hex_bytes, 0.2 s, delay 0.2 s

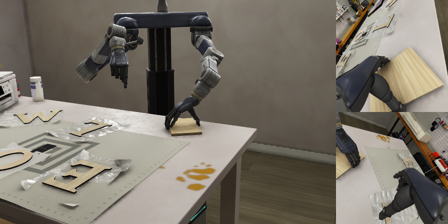R -195 307 1487, 0 100 0, 19 0 -98, 72, tips 15 -12 123, 16 105 124, 6 43 74, -10 40 66, -22 39 60. L 55 489 1432, 0 100 0, 99 0 13, 96, tips 16 22 118, 21 -115 120, 4 -115 121, -13 -115 117, -28 -104 103. Camera 499, -1 29 96, 100 2 0

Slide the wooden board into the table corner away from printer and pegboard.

8068017FF8008008004148008008008008008008008008008008008008008008007598E07FE7F780064F0008007F0806803811806800800800800800800800800800
